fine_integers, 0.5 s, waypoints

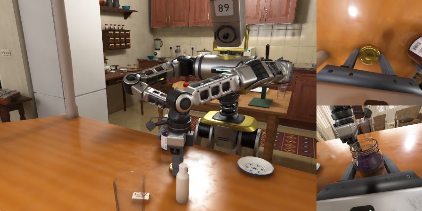R 480 -69 47, 95 24 -21, 24 -97 1, 71. L 587 16 16, 0 0 -100, -96 -28 0, 59. Camera 1139 293 399, -81 -51 -29, -53 85 -1
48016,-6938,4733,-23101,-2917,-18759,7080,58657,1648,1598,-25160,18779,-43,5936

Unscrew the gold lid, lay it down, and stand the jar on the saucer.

47998,-6839,4835,-23111,-2896,-18729,6073,58724,1660,1592,-25110,18896,-23,8437
